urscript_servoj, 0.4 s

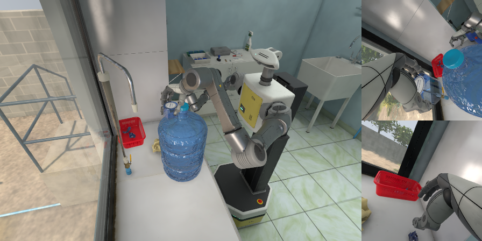R joints 11 50 -31 128 -8 -72 79, 600 -321 156, 48 4 -88, 83 -34 44, 51, tips 13 17 134, 26 84 136, 7 85 135, -11 43 72. L joints 80 56 -25 104 94 -88 -9, 642 160 549, 31 -2 -95, -30 94 -12, 66, tips 12 -9 134, 25 -90 135, 6 -92 136, -11 -87 131. Torso joints 703. Camera 770 888 1044, -18 -77 -61, -97 23 0
servoj([0.1879, 0.8767, -0.5366, 2.2422, -0.1429, -1.2523, 1.3820]) # right
rq_move(128) # right
set_thumb([0.013, 0.017, 0.134]) # right
set_index([0.026, 0.084, 0.136]) # right
set_middle([0.007, 0.085, 0.135]) # right
set_ring([-0.011, 0.043, 0.072]) # right
servoj([1.3998, 0.9720, -0.4314, 1.8094, 1.6436, -1.5333, -0.1629]) # left
rq_move(94) # left
set_thumb([0.012, -0.009, 0.134]) # left
set_index([0.025, -0.090, 0.135]) # left
set_middle([0.006, -0.092, 0.136]) # left
set_ring([-0.011, -0.087, 0.131]) # left
set_torso([0.703])

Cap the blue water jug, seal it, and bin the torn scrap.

servoj([0.2095, 0.8036, -0.5701, 2.1489, -0.2313, -1.3611, 1.4186]) # right
set_ring([-0.011, 0.044, 0.072]) # right
servoj([1.5189, 0.8803, -0.4459, 1.7786, 1.6918, -1.5643, -0.1348]) # left
rq_move(130) # left
set_thumb([0.012, -0.022, 0.133]) # left
set_index([0.025, -0.082, 0.135]) # left
set_middle([0.006, -0.088, 0.135]) # left
set_ring([-0.011, -0.086, 0.131]) # left
